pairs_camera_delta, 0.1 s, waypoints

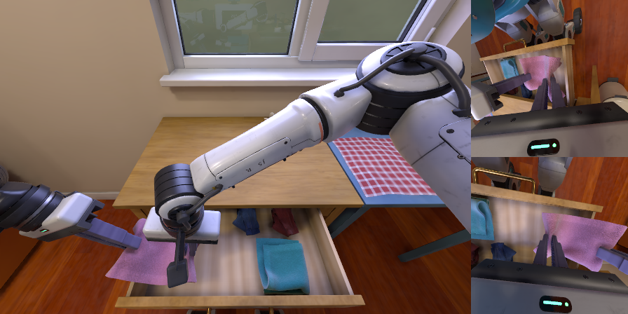R -116 230 406, -15 71 69, -99 -10 -10, 10. L -239 198 375, 46 63 62, -89 33 33, 9. Base. Head 0 45. Camera 1285, 0 -71 -71

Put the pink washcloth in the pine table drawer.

R: position x=-9 y=+22 z=+21 rotation rx=+0.0 ry=+1.1 rz=-1.1 grip=-3 | L: position x=-3 y=+15 z=+14 rotation rx=+0.0 ry=-0.2 rz=+0.2 grip=-3 | base forward=+0 left=+0 turn_left=+0.0 | head pan=+0.0 tilt=+0.3
